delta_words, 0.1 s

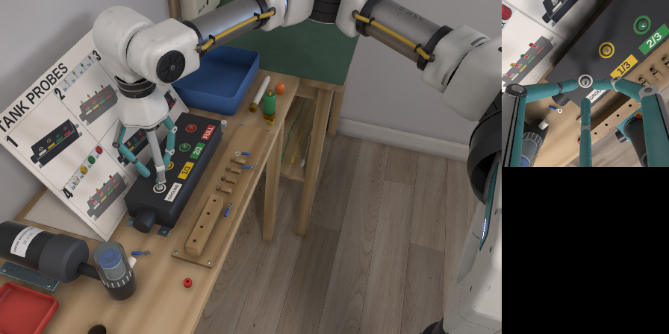R -176 634 569, 0 100 0, 100 0 -9, 24, tips 0 -19 200, 15 9 200, -16 10 200. Base. Camera 741, 1 73 68, 100 -1 0

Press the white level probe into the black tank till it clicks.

R right 1 down 20 near 1 tipaway 0t500500500i500500500m500500500 B500500500
